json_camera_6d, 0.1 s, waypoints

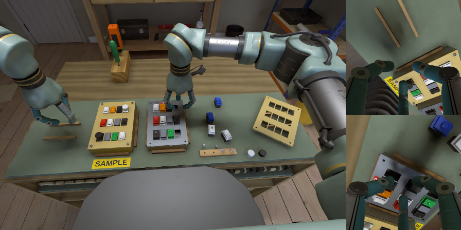R 22 -44 623, 0 61 79, 3 79 -61, 37, tips 0 -27 147, 23 13 147, -23 13 147. L -351 7 536, 0 61 79, -6 -79 61, 37, tips 0 27 146, 23 -14 147, -23 -14 147. Base. Head -4 52. Camera 578, 0 -61 -79
{"right": {"position": [0.022, -0.044, 0.623], "rotation": [1.000, -0.024, 0.019, 0.031, 0.793, -0.609], "gripper": 0.037, "thumb": [0.000, -0.027, 0.147], "index": [0.023, 0.013, 0.147], "middle": [-0.023, 0.013, 0.147]}, "left": {"position": [-0.351, 0.007, 0.536], "rotation": [-0.998, 0.049, -0.034, -0.060, -0.793, 0.607], "gripper": 0.037, "thumb": [0.000, 0.027, 0.146], "index": [0.023, -0.014, 0.147], "middle": [-0.023, -0.014, 0.147]}, "base": [0.000, 0.000, 0.000], "head": [-0.067, 0.909]}

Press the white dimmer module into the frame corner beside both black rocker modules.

{"right": {"position": [0.081, -0.020, 0.603], "rotation": [0.999, 0.031, -0.024, -0.039, 0.792, -0.609], "gripper": 0.038, "thumb": [0.000, -0.026, 0.147], "index": [0.023, 0.014, 0.147], "middle": [-0.023, 0.013, 0.147]}, "left": {"position": [-0.350, 0.007, 0.536], "rotation": [-0.998, 0.045, -0.035, -0.058, -0.796, 0.603], "gripper": 0.037, "thumb": [0.000, 0.026, 0.146], "index": [0.022, -0.013, 0.146], "middle": [-0.023, -0.013, 0.146]}, "base": [0.000, 0.000, 0.000], "head": [-0.067, 0.909]}
